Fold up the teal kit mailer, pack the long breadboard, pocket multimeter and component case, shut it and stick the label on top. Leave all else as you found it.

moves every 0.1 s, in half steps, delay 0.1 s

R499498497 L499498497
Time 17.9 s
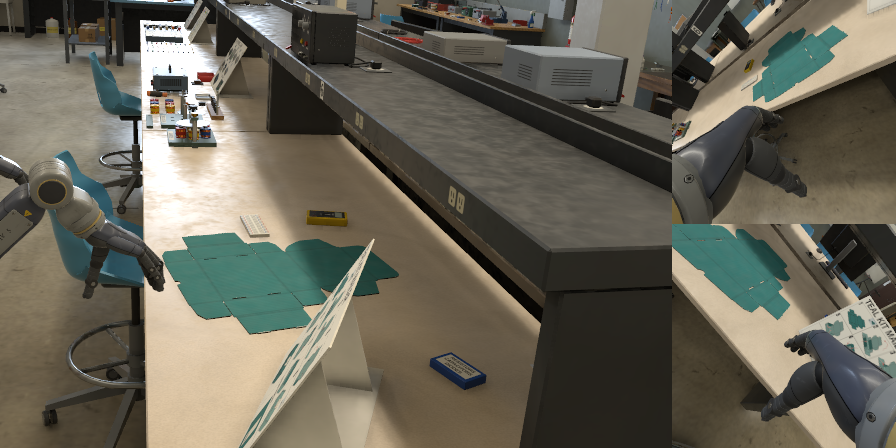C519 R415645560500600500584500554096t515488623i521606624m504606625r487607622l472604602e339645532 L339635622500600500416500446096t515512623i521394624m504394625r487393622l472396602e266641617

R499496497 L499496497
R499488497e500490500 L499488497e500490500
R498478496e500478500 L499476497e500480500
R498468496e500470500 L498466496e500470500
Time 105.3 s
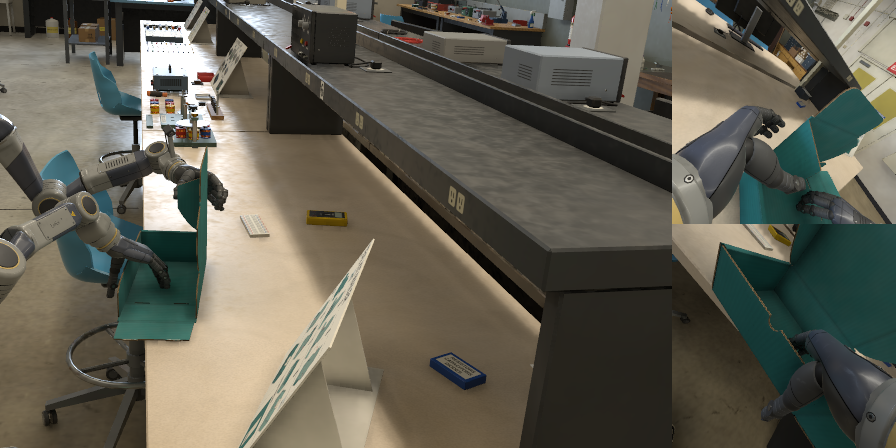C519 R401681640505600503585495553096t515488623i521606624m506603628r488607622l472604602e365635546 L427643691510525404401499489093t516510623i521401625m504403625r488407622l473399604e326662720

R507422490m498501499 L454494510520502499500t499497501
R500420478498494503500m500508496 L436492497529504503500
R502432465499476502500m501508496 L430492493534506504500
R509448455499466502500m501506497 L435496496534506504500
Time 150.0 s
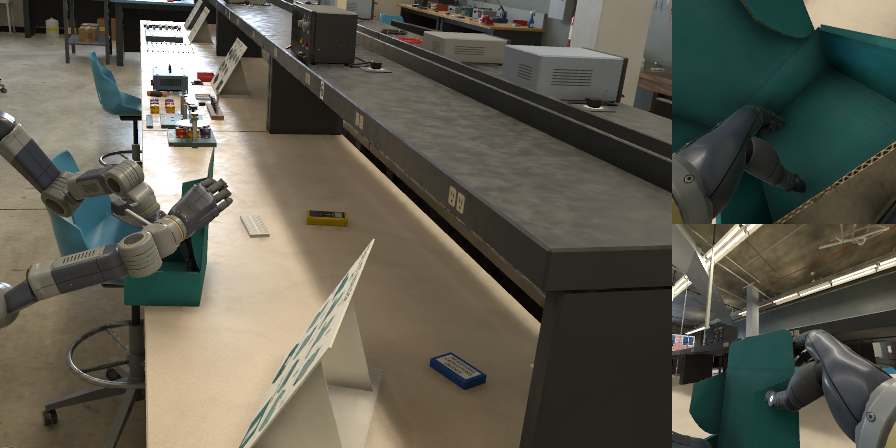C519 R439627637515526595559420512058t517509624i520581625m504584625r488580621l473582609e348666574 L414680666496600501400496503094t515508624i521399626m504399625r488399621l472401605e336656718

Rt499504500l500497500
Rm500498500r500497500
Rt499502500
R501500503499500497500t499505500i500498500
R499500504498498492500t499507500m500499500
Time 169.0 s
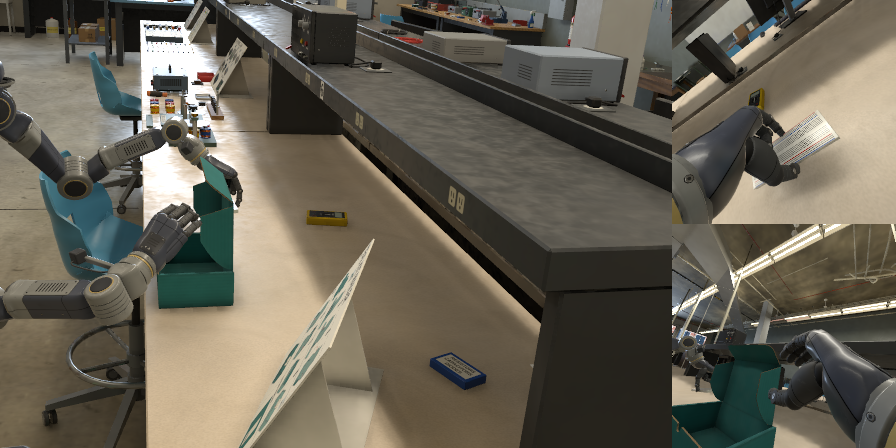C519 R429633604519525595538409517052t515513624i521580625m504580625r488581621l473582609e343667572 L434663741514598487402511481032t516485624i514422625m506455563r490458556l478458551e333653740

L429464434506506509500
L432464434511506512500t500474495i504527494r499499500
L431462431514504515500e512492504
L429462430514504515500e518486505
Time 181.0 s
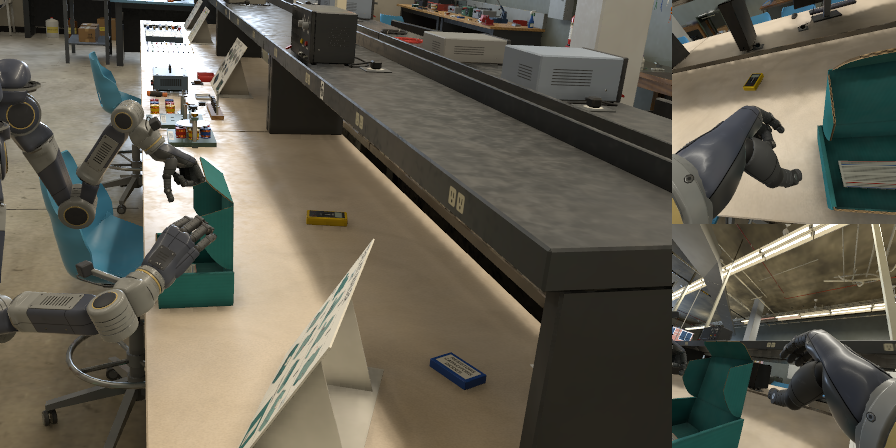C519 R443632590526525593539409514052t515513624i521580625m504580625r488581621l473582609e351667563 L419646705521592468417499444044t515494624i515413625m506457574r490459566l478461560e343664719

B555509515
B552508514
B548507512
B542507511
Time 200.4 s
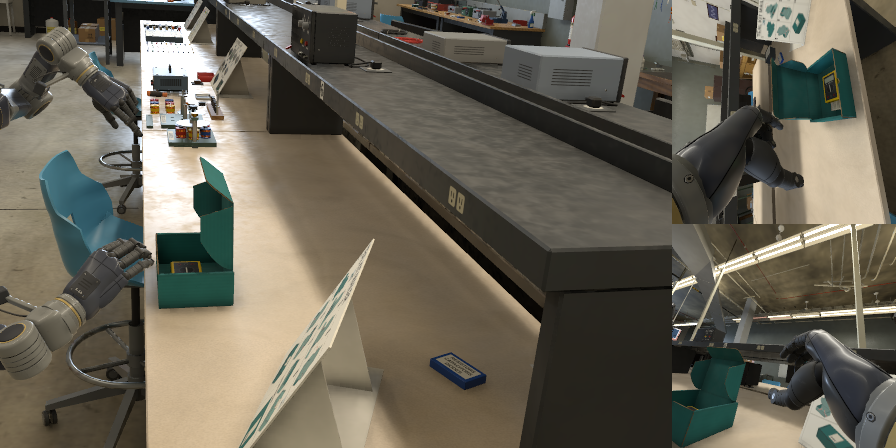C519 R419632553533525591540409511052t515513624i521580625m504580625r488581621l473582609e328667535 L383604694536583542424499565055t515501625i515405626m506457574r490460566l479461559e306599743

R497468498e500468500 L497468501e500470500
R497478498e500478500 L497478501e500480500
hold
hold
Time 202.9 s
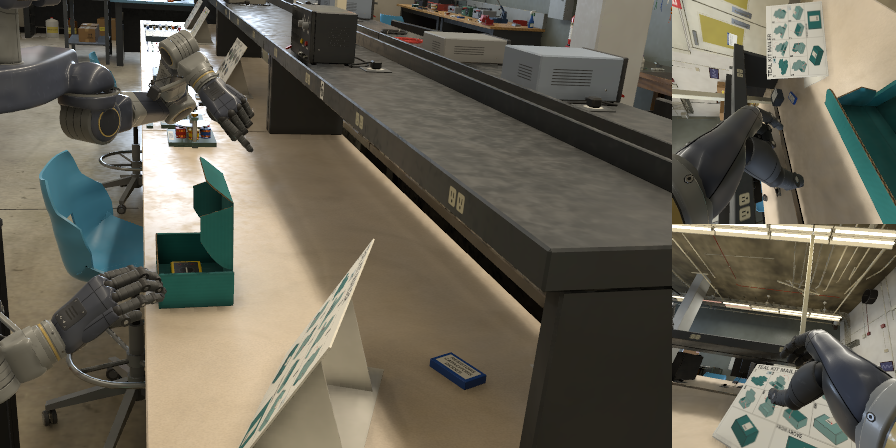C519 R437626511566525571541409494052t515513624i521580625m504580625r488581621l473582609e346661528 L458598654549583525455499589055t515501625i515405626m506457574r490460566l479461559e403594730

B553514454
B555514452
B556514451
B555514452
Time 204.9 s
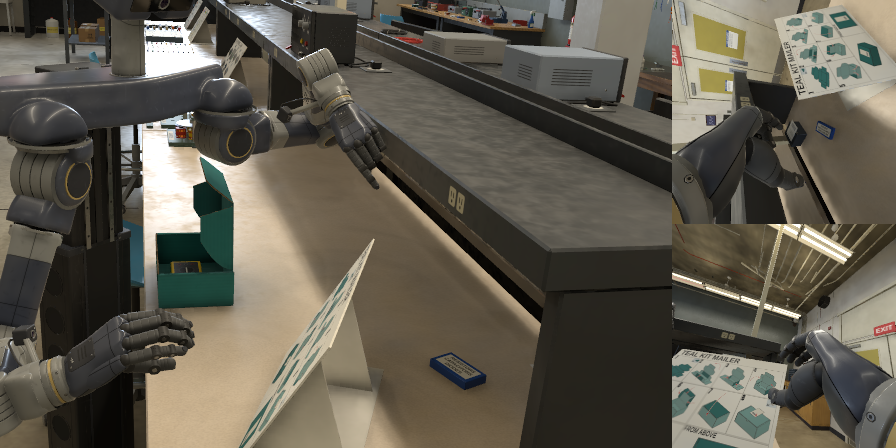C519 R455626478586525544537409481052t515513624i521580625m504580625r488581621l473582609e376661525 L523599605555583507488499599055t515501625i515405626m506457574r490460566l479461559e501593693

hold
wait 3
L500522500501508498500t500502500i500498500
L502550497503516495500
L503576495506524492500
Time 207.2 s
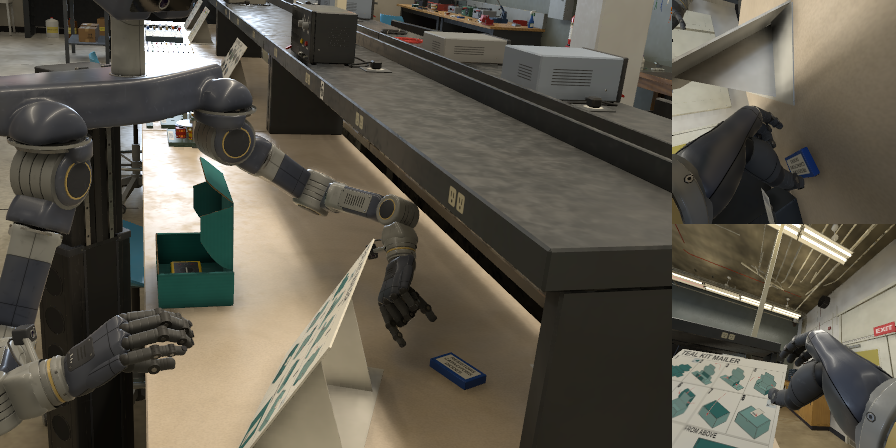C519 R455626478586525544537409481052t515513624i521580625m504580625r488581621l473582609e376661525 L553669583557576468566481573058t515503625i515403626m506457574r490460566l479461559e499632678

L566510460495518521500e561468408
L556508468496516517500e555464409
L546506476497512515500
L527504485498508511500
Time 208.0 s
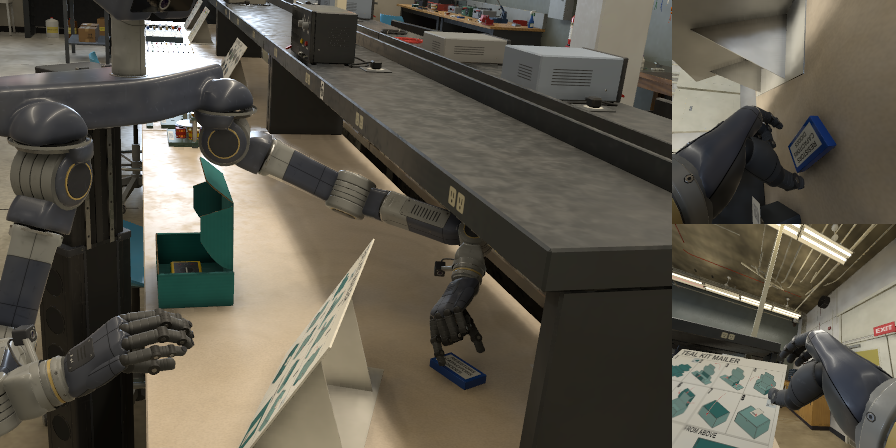C519 R455626477586525544537409480052t515513624i521580625m504580625r488581621l473582609e376661525 L571673571533583455581500558058t515503625i515403626m506457574r490460566l479461559e516623650

hold
L498514503t500497500i500504500
L498528503500502500500t500489500i500511500
L497536505t500489500i500511500
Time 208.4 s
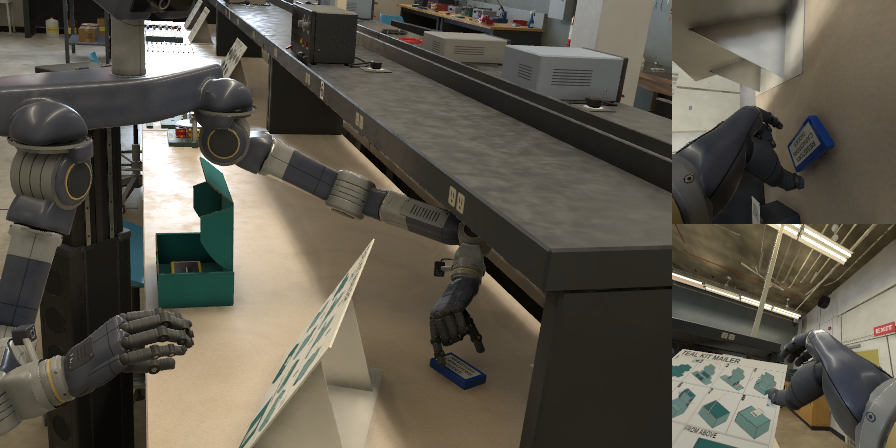C519 R455626478586525544537409480052t515513624i521580625m504580625r488581621l473582609e376661525 L571674571533583455581499559057t515503625i515404626m506457574r490460566l479461559e516623650

L495538504501502498500t500490500i500511500
L496526502501502498500t500490500i500511500
L499510502t500490500i500510500
Lt500491500i500505500
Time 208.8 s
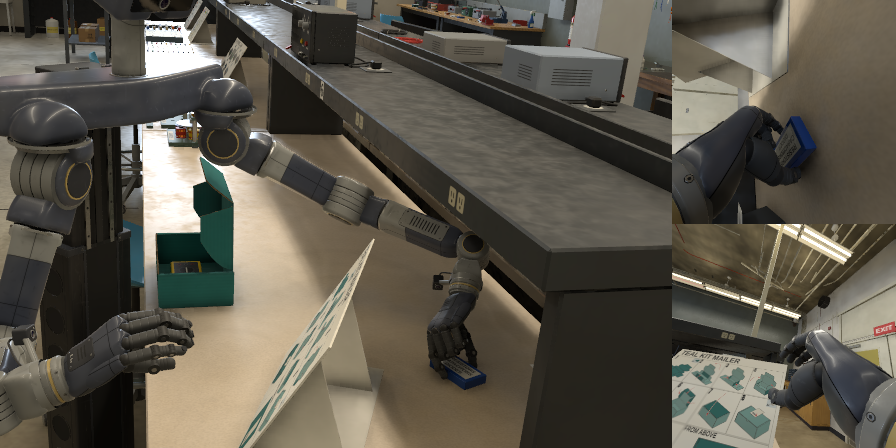C519 R455626478586525544537409480052t515513624i521580625m504580625r488581621l473582609e376661525 L571681572533583455582499557037t515490625i515419626m506457574r490460566l479461559e515626648

Lt501498499i501506499
Lt502488498i502516497m500500497r500500498l500500498
Lt502478496i503525495r500500497
Lt502474496i503524495m500500497l501500497
Lt502472495i503526494m500500497r500500497
Li503526494m500500497r500500497l501499497
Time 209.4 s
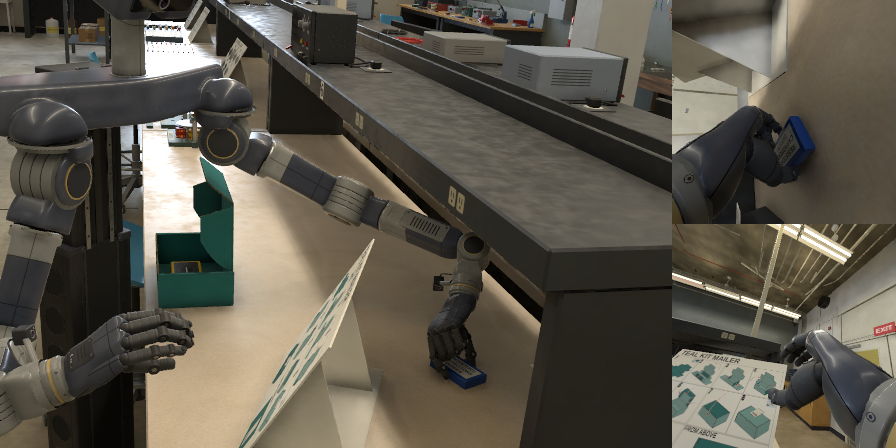C519 R455626478586525544537409480052t515513624i521580625m504580625r488581621l473582609e376661525 L571682572533583455582499557033t515488624i515423625m506457571r490460563l479461557e515626647

Lm500500497
Lm500500497r500500497l500500498
Lm500500497l500500498
L496492502m500500497r500500497l500500498
L496482502
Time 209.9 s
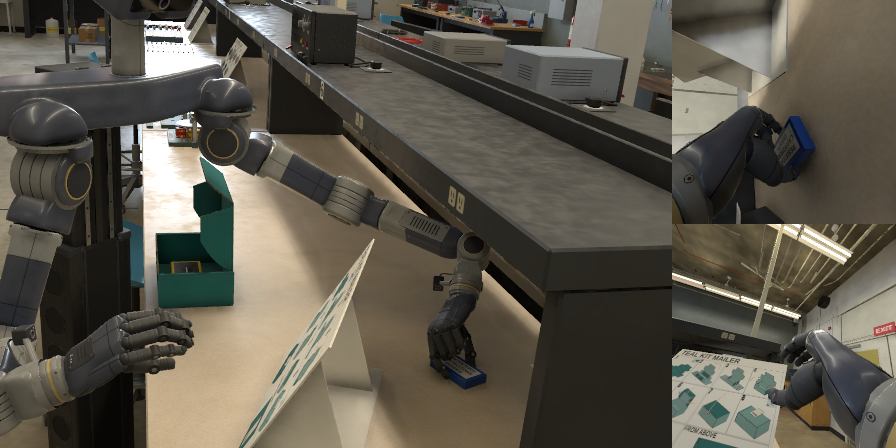C519 R455626478586525544537409480052t515513624i521580625m504580625r488581621l473582609e376661525 L571682572533583455582499557033t515487624i515423625m506456566r491460559l479460553e515626648

L499466502m500499498r499499498l500499498
L498452503
L484454509501496496500e498490538
L471466517501492491500m500499499r500498499l500499499e487502561
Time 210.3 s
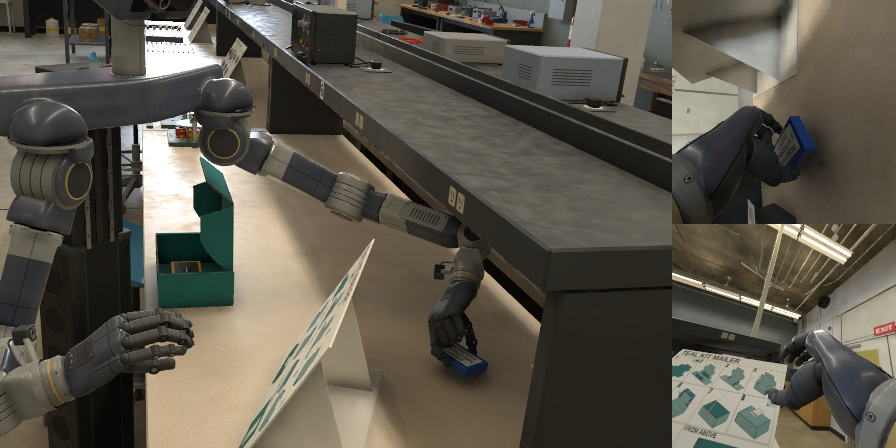C519 R455626478586525544537409480052t515513624i521580625m504580625r488581621l473582609e376661525 L571674572533583455582498557033t515487624i515423625m506456564r490459557l479459551e515624650

L454480529502488487500
L442486535502482482500
R499498502 L431488540502480480500
L421486545503478478500e434522588
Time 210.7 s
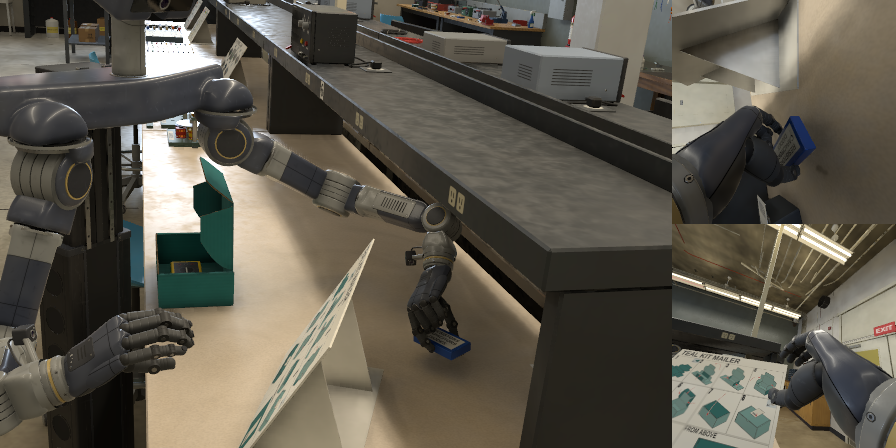C519 R455626478586525544537409481052t515513624i521580625m504580625r488581621l473582609e376661525 L561670579548579462574488566034t515487624i515423625m506455563r490458556l478458551e509628667

L417482547504474481500e431514583
L418476545500472486500e430512571
L423464542498474492500
L436450536497474501500
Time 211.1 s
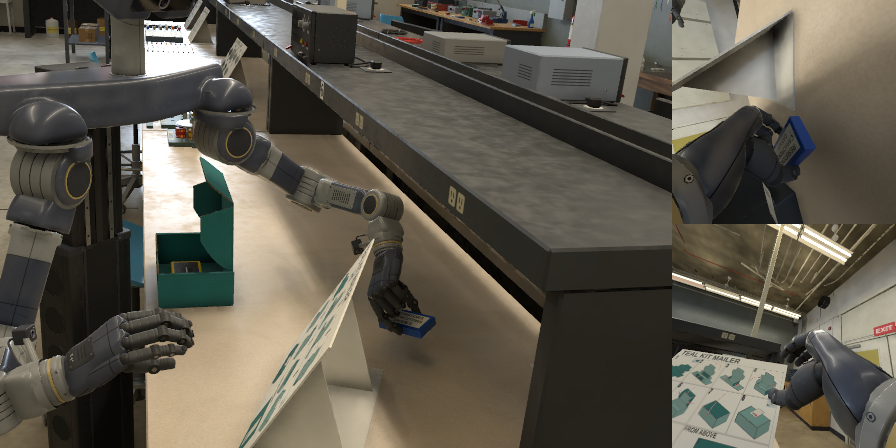C519 R455626478586525544537409481052t515513624i521580625m504580625r488581621l473582609e376661525 L544665589564572474557478579034t515487624i515423625m506455563r490458556l478458551e493632685

L446436533495474507500
L452422530494474508500
L456412528494474508500
L461406524493474510500
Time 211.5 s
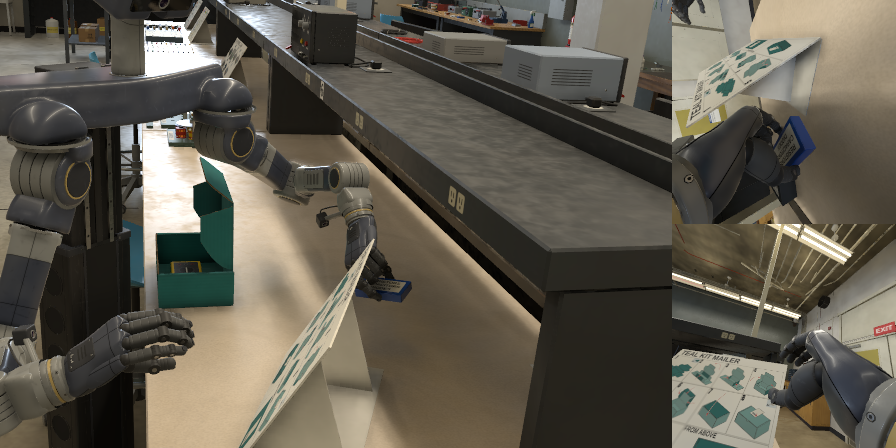C519 R455626478586525544537409481052t515513624i521580625m504580625r488581621l473582609e376661525 L533650597566574485540483590034t515487624i515423625m506455563r490458556l478458551e484631693

L468404522493474510500e525454513
L475404519492472509500e533444508
L481400514492470509500
L485398511493468510500
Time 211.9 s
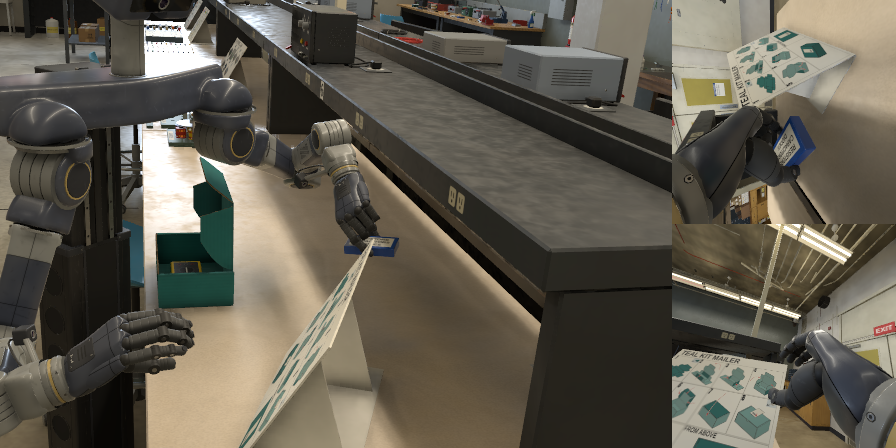C519 R455626478586525544537409480052t515513624i521580625m504580625r488581621l473582609e376661525 L526629602563577494521491597034t515487624i515423625m506455563r490458556l478458551e488622696

L489396512493466510500
L490394510492466509500e542404492
L492404509492470509500e530406492
L491426506495478507500
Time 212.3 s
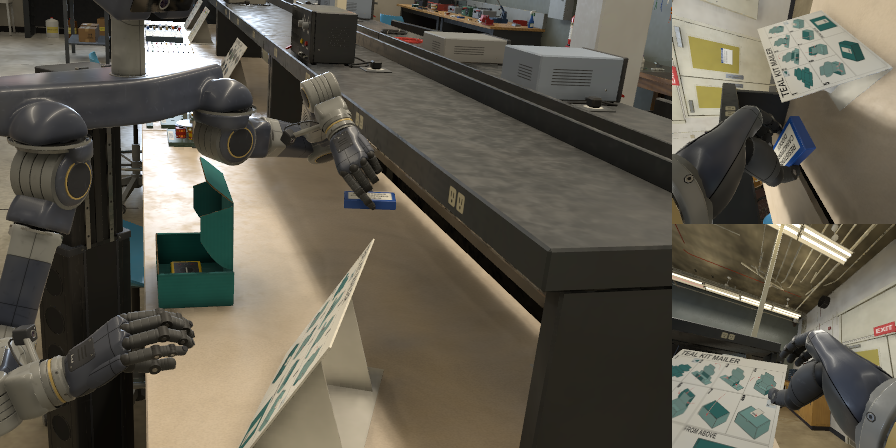C519 R455626478586525544537409481052t515513624i521580625m504580625r488581621l473582609e376661525 L524607604558581504497497600034t515487624i515423625m506455563r490458556l478458551e498604695

L495452504498486503500
L498480503
L499496502499498502500
hold
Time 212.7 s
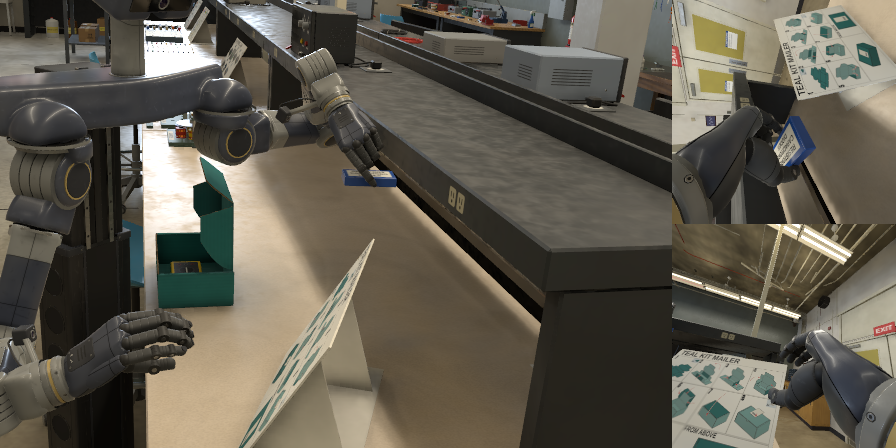C519 R455626477586525544537409480052t515513624i521580625m504580625r488581621l473582609e376661525 L523599605555583507489499599034t515487624i515423625m506455563r490458556l478458551e501593693

hold
L498498503501500498500 B498499503
B491495512
L496498502 B480490526
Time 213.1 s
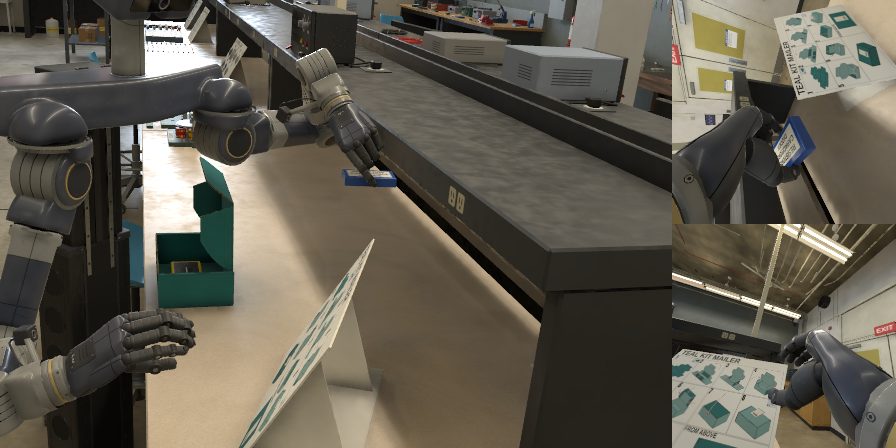C519 R456627478586526545537409481052t515513624i521580625m504580625r488581621l473582609e376661525 L523599606555583508488499599034t515487624i515423625m506455563r490458556l478458551e500593693

B469484541
B460479553
B454475562
B450473568
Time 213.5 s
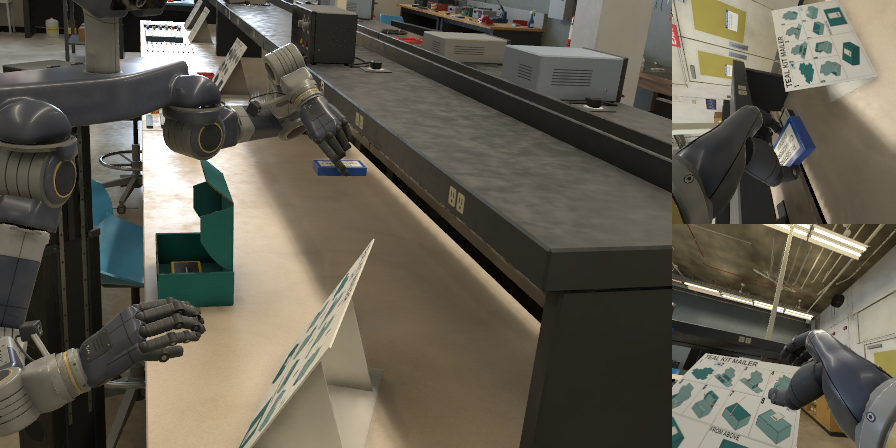C519 R456626488579526556539409486052t515513624i521580625m504580625r488581621l473582609e371661524 L505599624553583515474499597034t515487624i515423625m506455563r490458556l478458551e476593706

B448471572
B448471572
B450473568
B455476561
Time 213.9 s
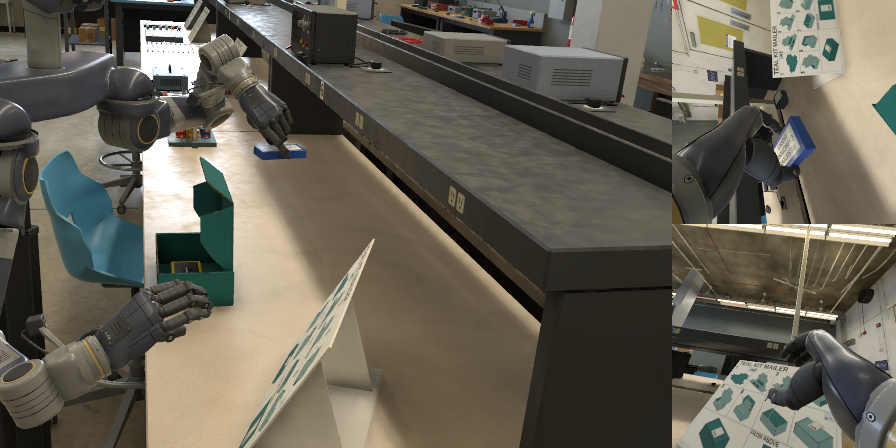C519 R454626504565525572541409495052t515513624i521580625m504580625r488581621l473582609e364661520 L473599647549583527454499589034t515487624i515423625m506455563r490458556l478458551e428593720

B462479551
B471484539
B481490526
B491496512
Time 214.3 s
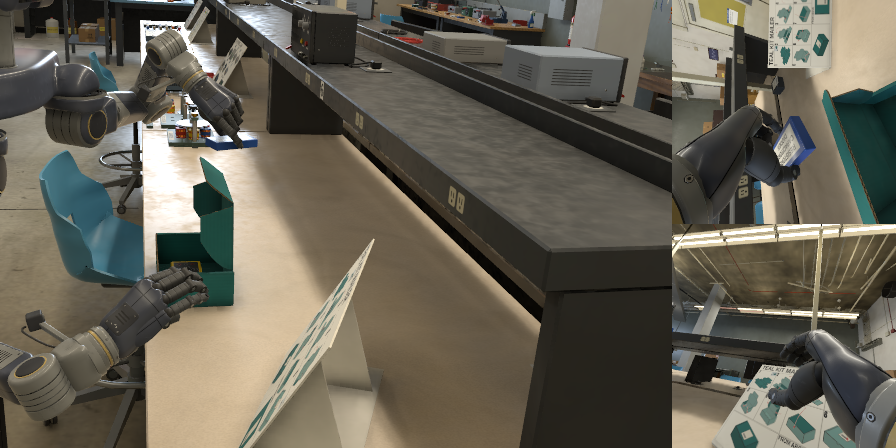C519 R450626513554525580541409501052t515513624i521580625m504580625r488581621l473582609e359661517 L448598658545583533442499581034t515487624i515423625m506455563r490458556l478458551e390593724

B492500510
B482501522
B468499540
B456497554
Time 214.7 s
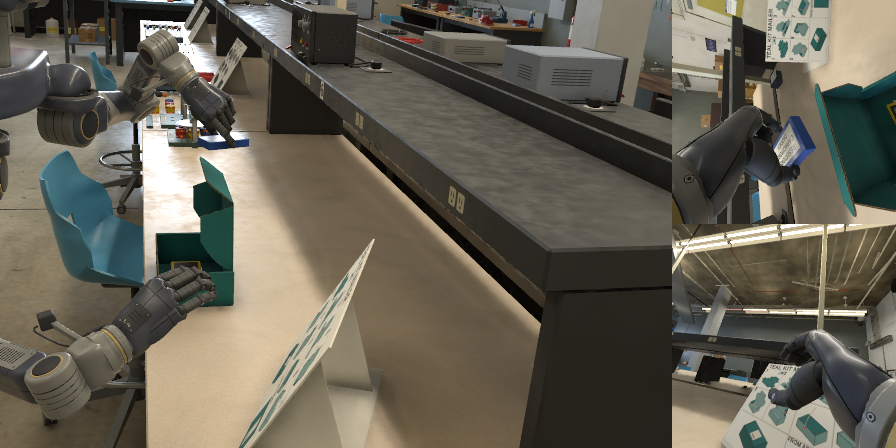C519 R452628520549526583542410503052t515513624i521580625m504580625r488581621l473582609e358661517 L443600664542584536437498578034t515487624i515423625m506455563r490458556l478458551e378593726

B449497562
B447497565
B449497562
B457497553
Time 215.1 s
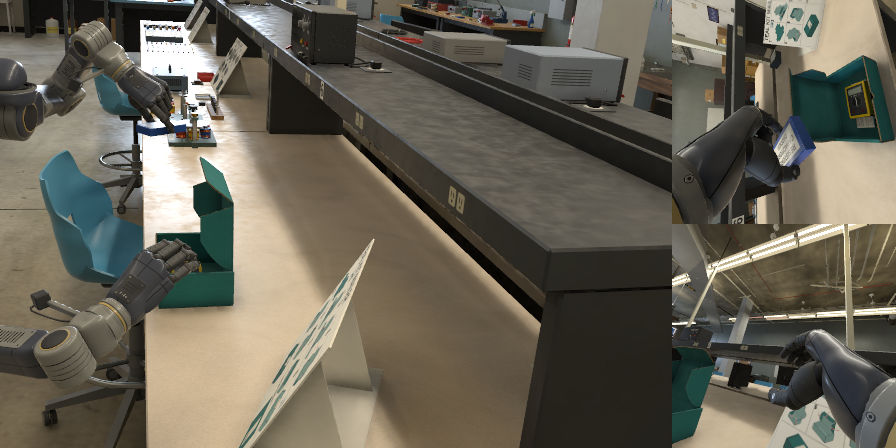C519 R439626542533525591540409511052t515513624i521580625m504580625r488581621l473582609e351661522 L402598681535583543424499565034t515487624i515423625m506455563r490458556l478458551e333593730

B468498540
B481499525
hold
hold
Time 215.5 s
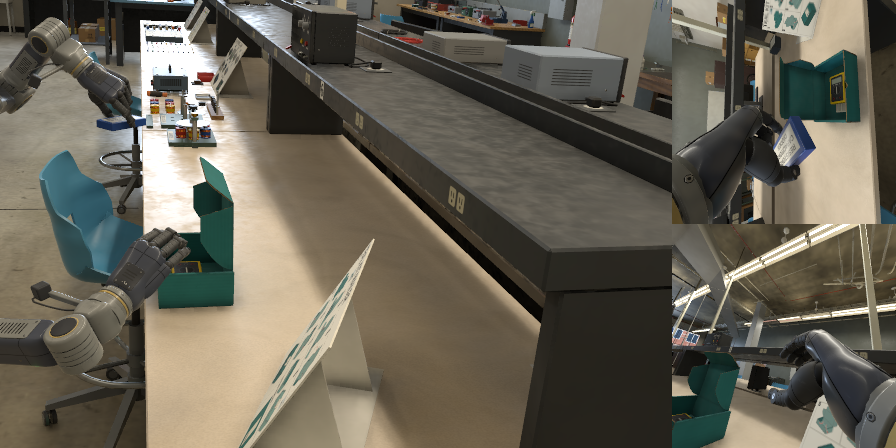C519 R433626552523525594538409515052t515513624i521580625m504580625r488581621l473582609e347661523 L382598687531583547417499556034t515487624i515423625m506455563r490458556l478458551e302593728

hold
hold
hold
hold
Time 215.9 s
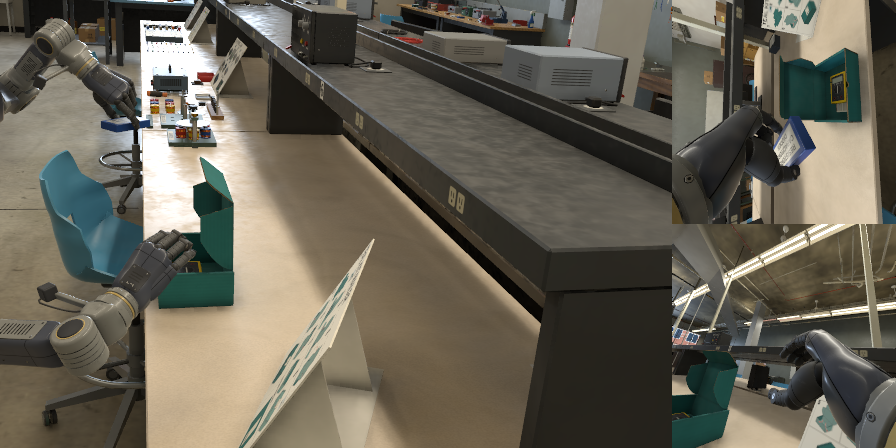C519 R436627552523526594539409515052t515513624i521580625m504580625r488581621l473582609e347661523 L384599688530583546417498556034t515487624i515423625m506455563r490458556l478458551e303593728

hold
hold
hold
hold
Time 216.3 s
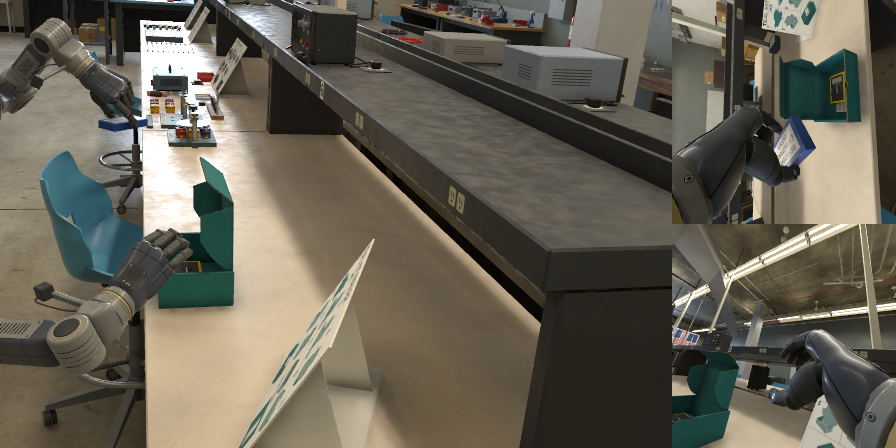C519 R435626552523525594539409515052t515513624i521580625m504580625r488581621l473582609e347661523 L383599687530583547417499556034t515487624i515423625m506455563r490458556l478458551e302593728

L506514487500494500500
L519532476500486500500
L536552462501476498500
L548568451501466498500
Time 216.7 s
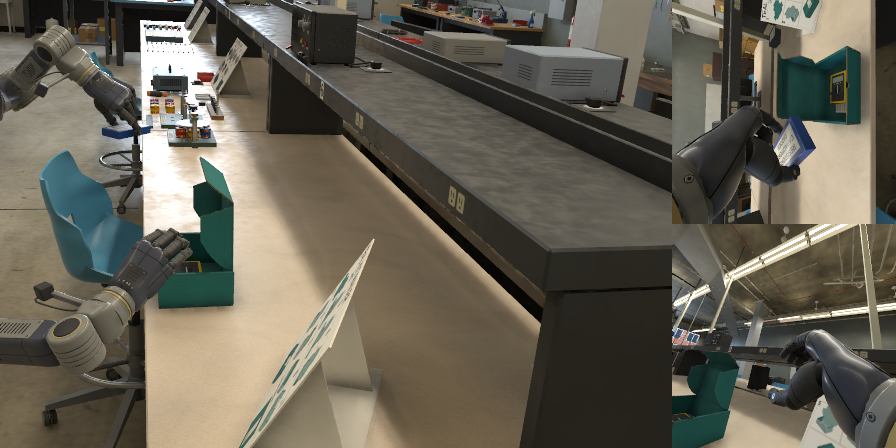C519 R435626552523525594539409515052t515513624i521580625m504580625r488581621l473582609e347661523 L387604684526583549413498550034t515487624i515423625m506455563r490458556l478458551e306591729

L555578445500464500500
L556580444498464499500
L553578444499462497500
L553578444501462498500
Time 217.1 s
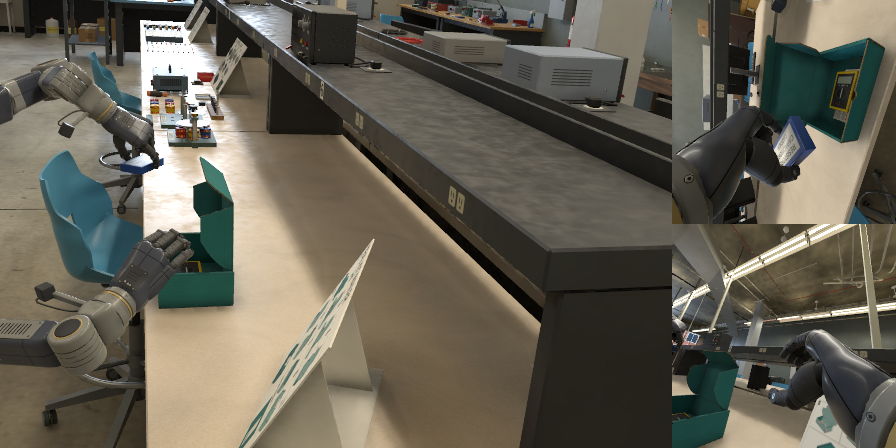C519 R435626552523525594539409515052t515513624i521580625m504580625r488581621l473582609e347661523 L399621673512583554403498525034t515487624i515423625m506455563r490458556l478458551e330584725

L555580445501462498500e630516420
L555580445501462498500
L553578447499462497500
L551576450498464499500
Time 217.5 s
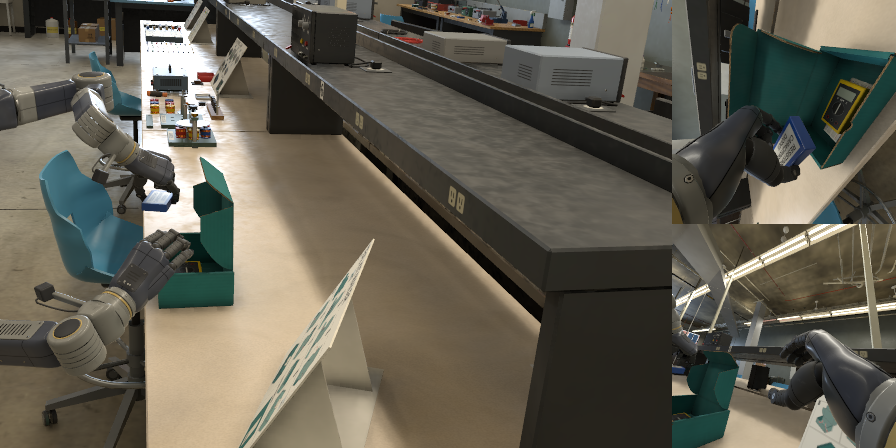C519 R435626552523525594539409515052t515513624i521580625m504580625r488581621l473582609e347662523 L411639661496583556400499496034t515487624i515423625m506455563r490458556l478458551e359587709

L539560461500474500500
L525540474501482498500
L511520488e516508473
hold
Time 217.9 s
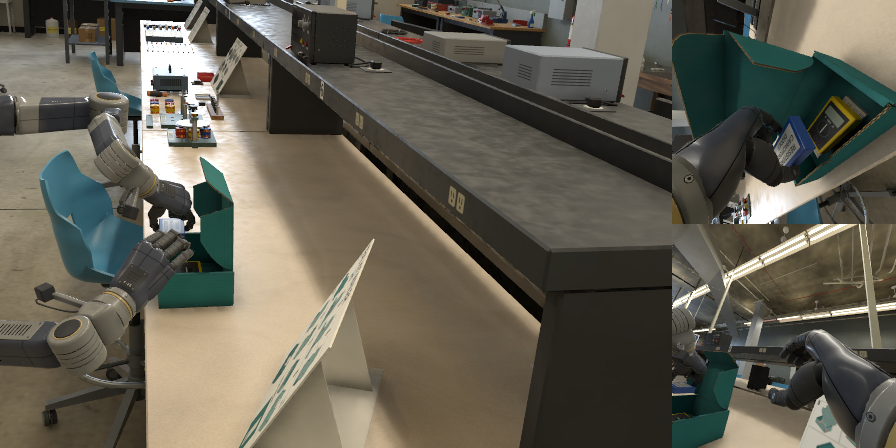C519 R435627552523525594539409515052t515513624i521580625m504580625r488581621l473582609e347661523 L418651654486583554403499477034t515487624i515423625m506455563r490458556l478458551e371597694

hold
hold
L517520507498498499500
L536544511
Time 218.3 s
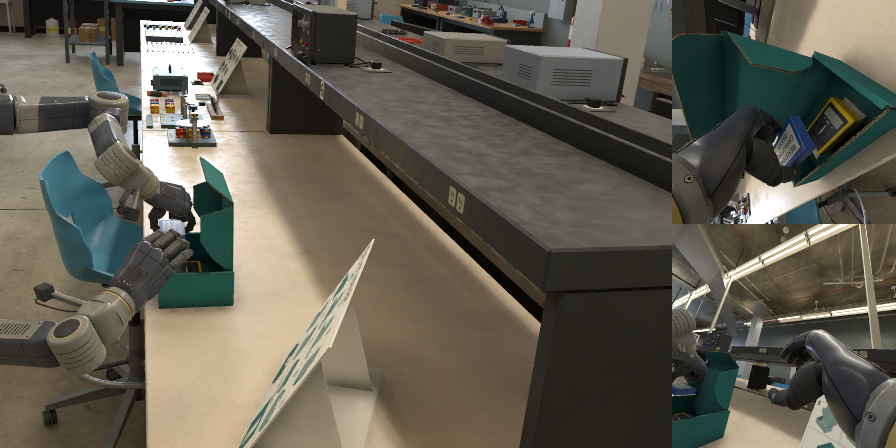C519 R435626552523525594539409515052t515513624i521580625m504580625r488581621l473582609e347661523 L419651654487583554403500477034t515487624i515423625m506455563r490458556l478458551e372596693

L535562505499498502500
L526570498
L512564496e505530482
L502552497e502518489
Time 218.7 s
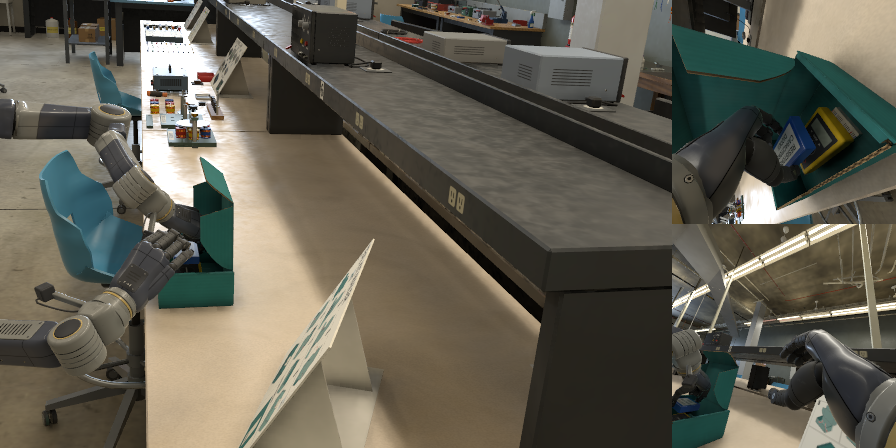C519 R435627552523525594539409515052t515513624i521580625m504580625r488581621l473582609e347661523 L426665654485583554403498475034t515487624i515423625m506455563r490458556l478458551e373603690

L499534497e501516491
L498520499
L497510501
hold
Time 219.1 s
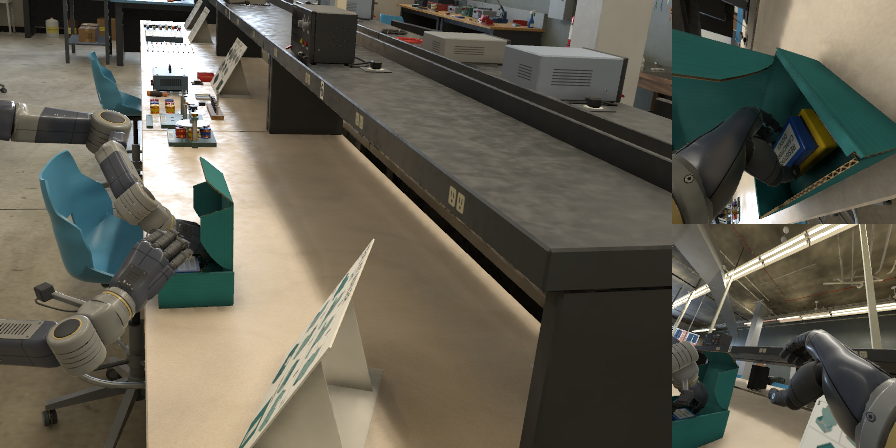C519 R435626552523525594539409515052t515513624i521580625m504580625r488581621l473582609e347661523 L427672654485583554403499476034t515487624i515423625m506455563r490458556l478458551e373607688

hold
Lt502479497i502520497
Lt501493499i501507499
Lt500501500i500499500
Lt500502500i500498500
Lt500503500i500497500
Lt500504500i500496500
Lt500506500i500492500m500501505r500500503l500501503
Lt500504500i500494500m500500506r500501504
